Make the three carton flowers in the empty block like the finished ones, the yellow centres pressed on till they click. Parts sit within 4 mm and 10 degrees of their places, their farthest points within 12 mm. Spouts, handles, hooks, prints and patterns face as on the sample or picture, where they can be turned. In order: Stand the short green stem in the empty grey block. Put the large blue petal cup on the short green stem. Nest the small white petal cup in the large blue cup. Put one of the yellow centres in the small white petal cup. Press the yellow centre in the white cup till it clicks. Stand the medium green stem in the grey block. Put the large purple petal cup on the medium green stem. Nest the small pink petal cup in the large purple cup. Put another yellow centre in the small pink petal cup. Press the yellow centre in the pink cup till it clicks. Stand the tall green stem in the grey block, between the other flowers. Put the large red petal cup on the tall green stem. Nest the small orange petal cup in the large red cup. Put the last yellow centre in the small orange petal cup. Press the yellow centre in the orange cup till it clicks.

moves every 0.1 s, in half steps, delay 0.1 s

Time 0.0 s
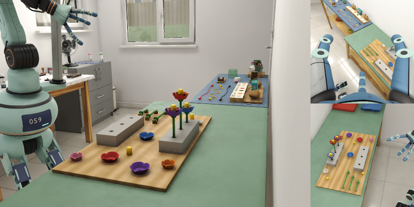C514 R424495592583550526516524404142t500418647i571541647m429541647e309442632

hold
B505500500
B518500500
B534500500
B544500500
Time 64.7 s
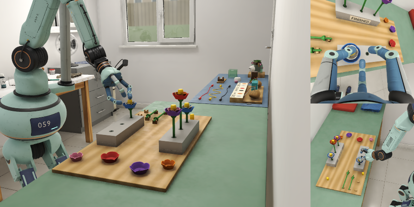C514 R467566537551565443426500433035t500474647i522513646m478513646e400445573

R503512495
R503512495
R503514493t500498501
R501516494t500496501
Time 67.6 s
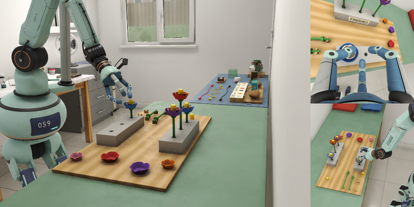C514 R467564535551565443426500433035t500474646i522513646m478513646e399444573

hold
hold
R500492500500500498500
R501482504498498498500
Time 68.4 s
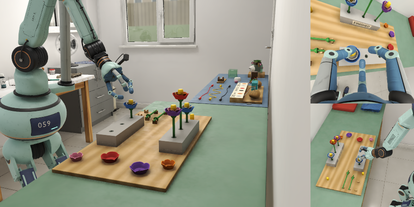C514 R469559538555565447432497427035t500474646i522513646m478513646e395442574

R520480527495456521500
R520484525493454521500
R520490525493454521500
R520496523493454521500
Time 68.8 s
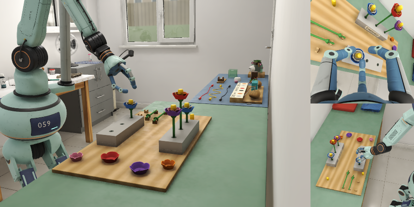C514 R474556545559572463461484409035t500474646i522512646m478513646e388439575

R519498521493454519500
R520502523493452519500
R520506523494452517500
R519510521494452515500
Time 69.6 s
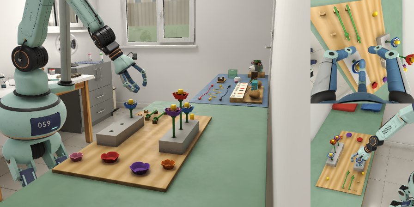C514 R482559556553585496535474410035t500474646i522512646m478513646e391441572

R516518514497450508500
R514520514499450506500
R514522514501450504500
R514522514500452502500
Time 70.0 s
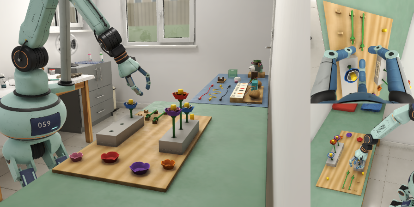C514 R485564559546587514567476430035t500474646i522512646m478513646e398444569

R512522512500452500500
R512522510502450500500
R512524510506450497500
R512526510505452495500
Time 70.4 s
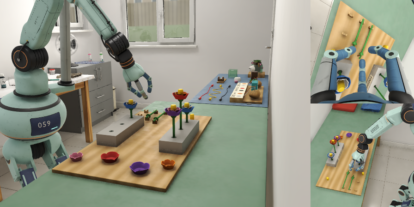C514 R487569563537587531588477459035t500474646i522512646m478513646e405450564

R512526512505452493500
R512528514507454493500
R512530514509458493500
R512532514507464493500
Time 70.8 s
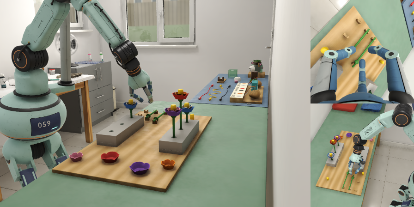C514 R490575566528584547596473491035t500474646i522512646m478513646e414458559

R510532513505476495500
R508530513504486499500
R505518509
R501506504502498500500
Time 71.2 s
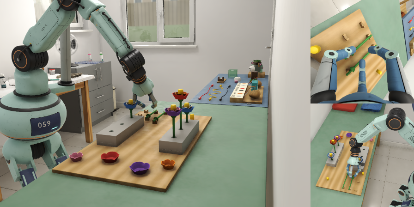C514 R491581569521581555596471506035t500474646i522512646m478513646e421466557

hold
hold
hold
R503516508t500505500i496498500m504498500
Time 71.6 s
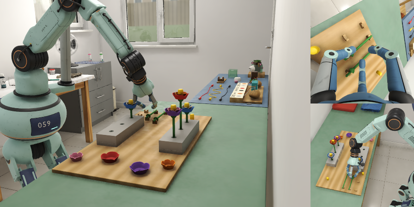C514 R491581569521581555595471506035t500474646i522512646m478513646e422467557

R506534515
R507540517m504498500
R506536515t500503499i496498499m504498499
R504530514t500507497i491495496m510494496
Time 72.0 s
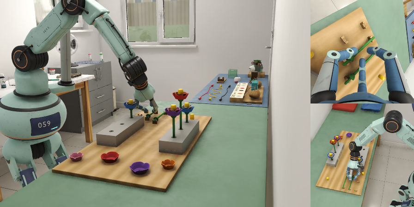C514 R492588572521581555596471506027t500479646i519511646m481511646e425471557

R503524510t500502499i498499499m503498499
R503518508t500505499i494497498m506497498
R503514508t500497502i504503502m495503502
Rt500497502i504502502
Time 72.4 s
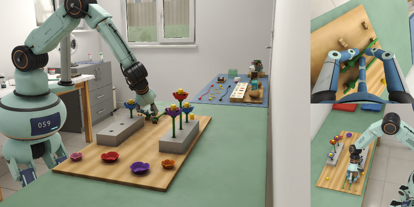C514 R493593575521581555596471506014t500484645i513508644m488507644e428474557

R500504502
hold
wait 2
Rt500505500i497498501m503498501
hold
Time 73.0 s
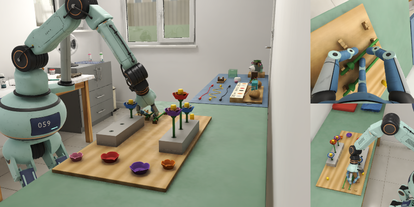C514 R493594575521581555596471506024t500480647i517510646m482510646e428475557

Rt500505500i496498500m504498500
Rt500505500i500500499m505497500
Rt500505500i500500499m505497500
Rt500505500m505497500
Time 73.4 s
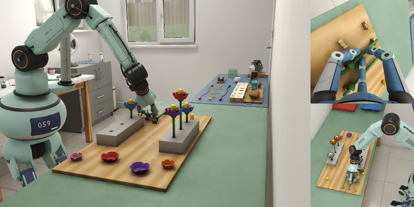C514 R493594575521581555595471506016t500486647i516509647m486508647e428475557

Rt500505500m505497500
Rt500501499i499499500m502499499
Rt500504497i494497497m506496496
Rt500504497i493496497m506495495
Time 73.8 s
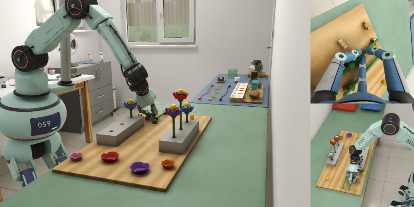C514 R493594575521581555596471506012t500490647i516509647m490507648e428475557

Ri494497497
Ri496498499m505496497
Rt500503499i498499500m504497498
hold
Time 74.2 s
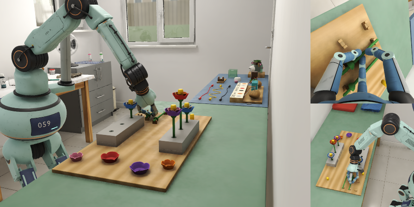C514 R493594575521581555595471506010t500489646i514508645m490506647e428475557

hold
Rt500504498
hold
R500498500
R500494500
R500488500
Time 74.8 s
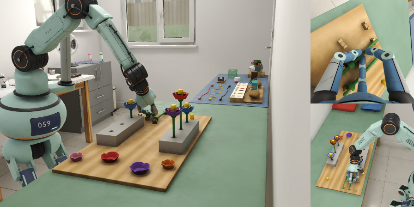C514 R493593575521581555595471506010t500490647i515508646m490507647e428474557

R500480500m504495497
R500470500
R500462500
R500464500
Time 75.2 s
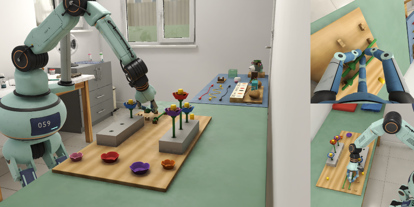C514 R493588575521581555595471506009t500490646i513508646m490506646e426472558

R500470500
R500480500
hold
hold
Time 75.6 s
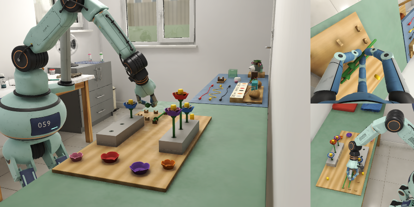C514 R493582575521581555596471506008t500490646i513508646m490506646e424468559

hold
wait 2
R490496497
R481490493498502500500
R468484486496504501500
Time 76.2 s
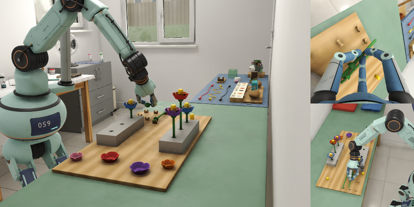C514 R493582575521581555596471506008t500490646i513508646m490506646e423467559

R457480482494504499500
R446472474485500492500
R435468471476496485500i498499499m502495499
R435468471469492480500
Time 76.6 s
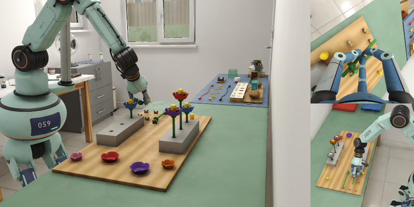C514 R484578570524583550595469506008t500490646i513508646m490506646e415459559

R439472472465490481500
R443474472463488483500m504496497
R445474472461488483500
R449474469462486485500m505496497
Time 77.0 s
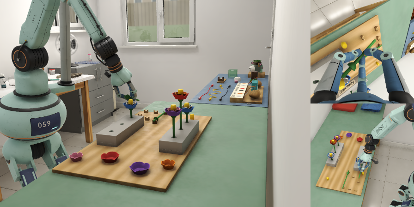C514 R471571563534589530588459522008t500490646i512507645m489505647e399446565

R451478469460486488500t500503499i498499499
R455480466458488490500i497498498m503499499
R458482462459488494500m503500499
R463484455459488496500t500502499
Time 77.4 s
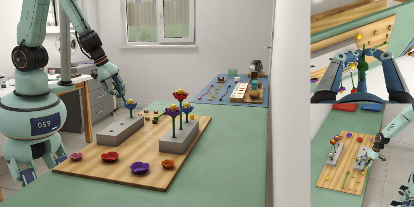C514 R460566556542591506581460543004t500492646i512507645m492503645e385439571

R470488450459488498500
R480496446458486500500i497498499m503500499
R487500441458486504500
R493502438459488508500
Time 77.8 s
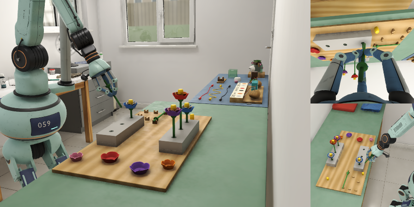C514 R454563544545588483574474562004t500492646i512507645m492504645e379436574

R497504438457488510500m503500499
R503508439455488513500i496498498
R509508438458488514500
R511508436460490518500i496497498m503500499
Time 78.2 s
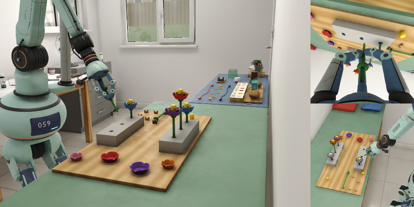C514 R453563530542582460568501573004t500492646i512507645m492504646e383438572

R514508431460492518500
R518510431466496515500
R518512431473500512500
R516510441483504507500
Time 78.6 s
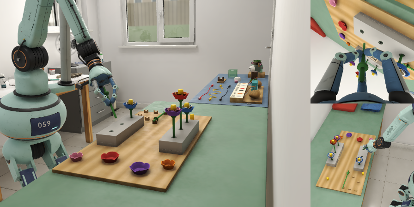C514 R456565515535573441561529573004t500492646i512506645m492504646e393443567

R512506458i495498497m503501499
R505502479498502500500
R501500496498502500500
Rt501500500i497499499m502500500
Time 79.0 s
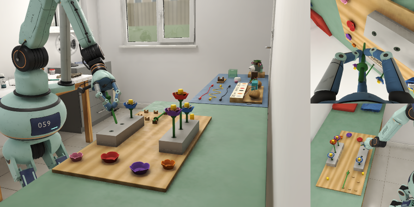C514 R458566505532569435561537570004t500492646i512506645m492505646e398446563

hold
R500500500
hold
hold
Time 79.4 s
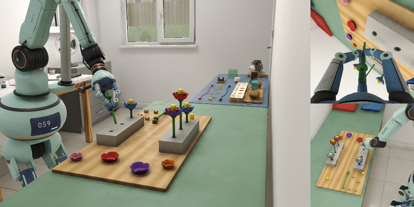C514 R458566505531569435562537569005t500492646i512506645m492505647e399446563

R499500496507504493500
R501500492516510484500
R501500490525514478500
R501500490531516475500
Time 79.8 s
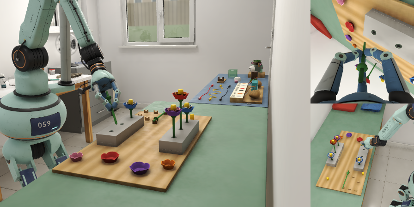C514 R458566504534571439568527569005t500492646i512506645m492505647e398446563

R499498492535520475500
R499498492537522476500
R501498492539522478500m503500499
R501500492540522482500
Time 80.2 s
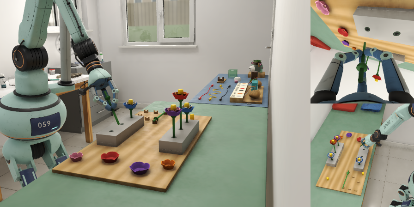C514 R459566503539579453580496560005t500492646i512506645m492505647e393445561

R501498490538524486500
R503498492539526490500
R503498492540528494500
R503498490538530500500
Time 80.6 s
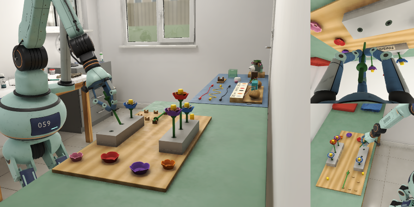C514 R459566502541586470588472539005t500492646i512506645m492505647e391445558

R503500490537530505500
R503500490533530507500
R505500491530530514500i496498498m503500498
R505498491527532518500
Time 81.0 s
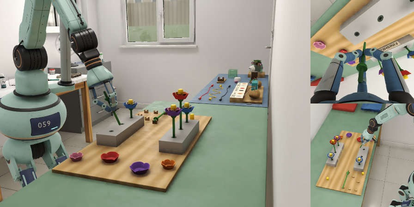C514 R459566500531594486595470510005t500492646i512506645m492505647e393447554

R507500493523534521500
R507500493518534524500
R505500493512532527500
R505500493508532527500
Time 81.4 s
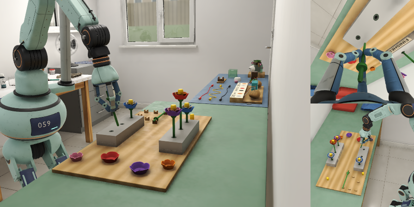C514 R460566499513599496598487483004t500492646i512506645m492505646e399452550

R505502493503528524500
R505502495499524520500
R505500495498520516500
R503500495497512510500
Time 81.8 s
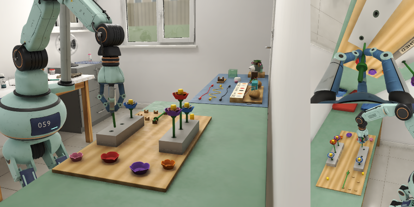C514 R460566497495600497593504463004t500492646i512506645m492505646e405458547

R501502496499506506500
hold
Rm503500499
Rt500501500
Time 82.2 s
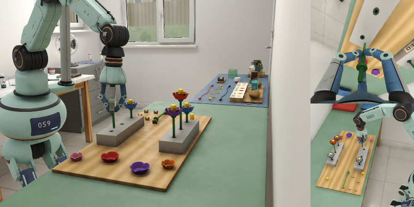C514 R461567497490599496591507459004t500492646i512506645m492505646e408460546

hold
hold
R489506510
R481510519502500500500
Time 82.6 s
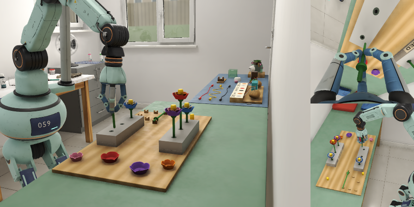C514 R460567497490599496591507459004t500492646i512506645m492505646e408460546

R484510516
R491508509
R496506503
R498506500i496499498
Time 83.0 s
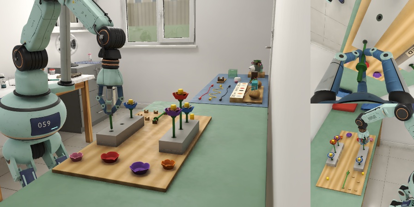C514 R457569500491600497591508459004t500492646i512506645m492505646e406458548

R500506500
R500508500
R500512500
R500514500
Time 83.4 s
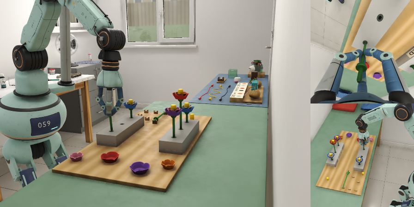C514 R457570500491600497591508459004t500492646i511507645m492505646e407459547

R500518500
R500520500
R500522500
R500522500
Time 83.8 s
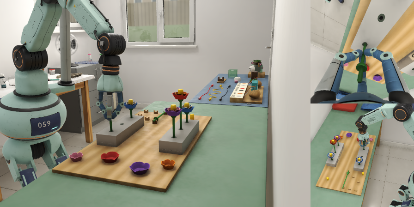C514 R457574500490600497591508459004t500492646i511507645m492505646e408460546

R500520500
R500514500
R500508500
hold
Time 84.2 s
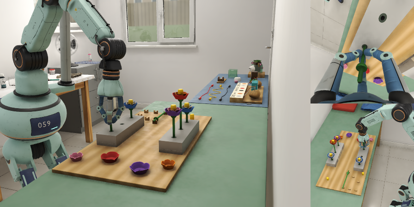C514 R457578500490600497591508459004t500492646i511507645m492505646e409462545

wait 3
R500498500i498499499m502500499
Rt500501500i499500500m501500500
R500496500t500498500i502501500m498501500
R500496500t500495500i504502500m496502500
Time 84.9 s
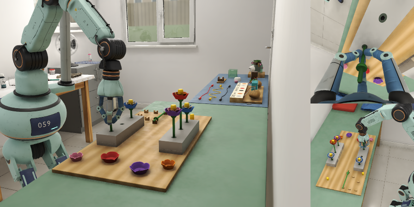C514 R457578500490600497591508459005t500492646i512507645m492505646e409462545

Rt500486500i510506500m489506500
Rt500484500i513507501m487507500
Ri508505501
Ri502502501
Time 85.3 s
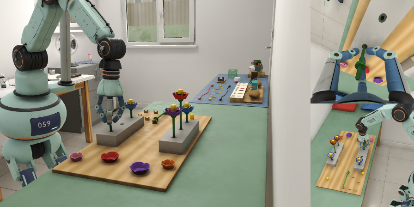C514 R457578500491600497591508459025t500480646i520511645m483510646e409462545

Ri499500501
hold
R500496500
R500474500
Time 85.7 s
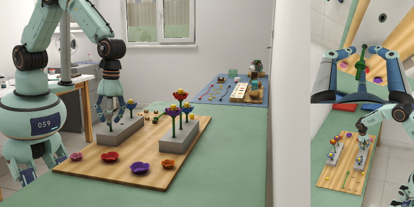C514 R457577500490600497591508459035t500474646i522513646m477513646e409462545

R500446500
R500420500500502498500
R500406500499508496500
R501410496499518492500
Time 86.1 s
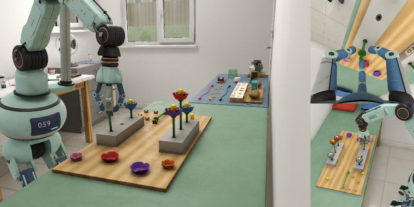C514 R458564500492600497591506458035t500474646i522513646m477513646e405457548

R503428492501524490500
R504454483501524490500
R506482475499522490500
R513502462498530486500
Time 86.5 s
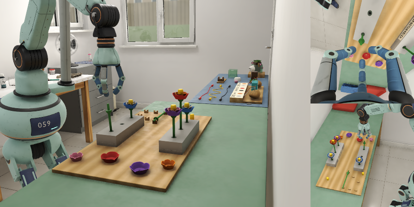C514 R458551497498600497583500444035t500474646i522513646m477513646e399452551

R519516449497540480500
R520526441495546477500
R520532441495548477500
R522532440497548476500
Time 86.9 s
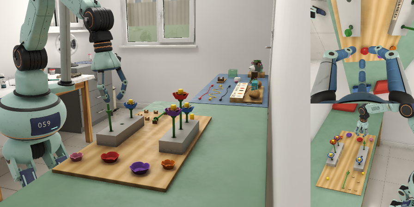C514 R463555486511599493561488422035t500474646i522513646m477513646e400454547

R522534440497548476500
R522534440495550477500
R522534444495550477500
R522538444494548475500
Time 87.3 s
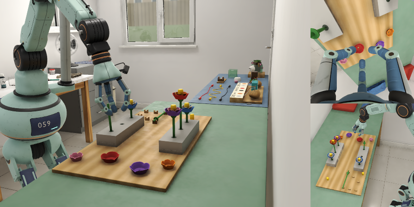C514 R468562473524596484525478406035t500474646i522513646m477513646e401459541

R520540445494548475500
R521544447497550476500
R523548448497548476500
R525554450495540479500
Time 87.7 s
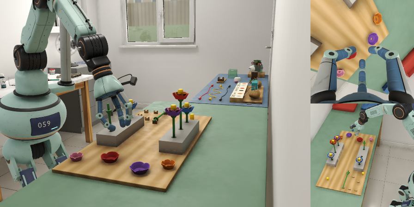C514 R472571460532590471485475404035t500474646i522513646m477513646e404466536

R524556454496532484500
R519546465497520490500
R515536478
R507520491
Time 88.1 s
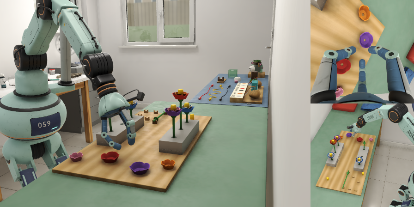C514 R477581451534586463464475410035t500474646i522513646m477513646e409476530

hold
hold
hold
hold
R505518495t500504500i496497500m508496500
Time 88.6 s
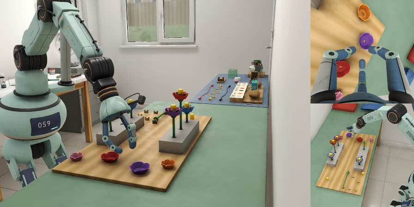C514 R477583451534586462464475410035t500474646i522513646m477513646e410478529

R511534490
R514540488m504498500
R512538488t500504500i496498500m503498500
R509530491t500504500i496498500
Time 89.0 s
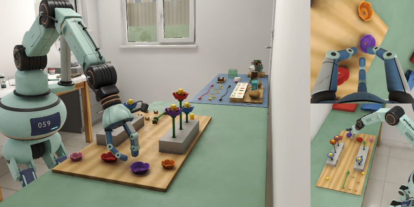C514 R480590449534586462464475410025t500478646i518510646m483510646e412483527

R507522491
R505518493i497498499m503498499
R505516495t500506497i491495495m510494495
R504508497t500501500i497498499m503498499
